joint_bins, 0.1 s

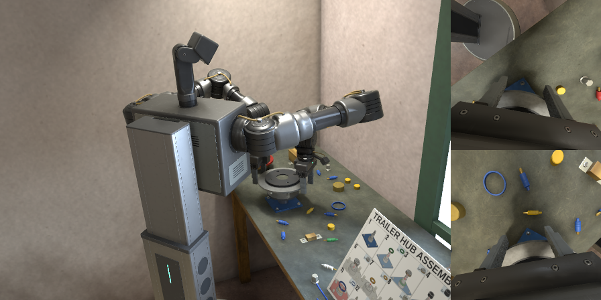R joints 98 44 -115 136 -74 -10 88, 370 -291 104, 0 -3 -100, -100 -3 0, 70. L joints 98 -17 -110 101 -69 5 119, 363 -80 103, 0 3 -100, 100 3 0, 70. Torso joints 743. Base. Camera -995 -839 971, 75 51 -43, 52 -85 -9

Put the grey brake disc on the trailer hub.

127 128 128 127 129 127 124 162 127 128 128 129 128 127 132 161 128 128 128 128
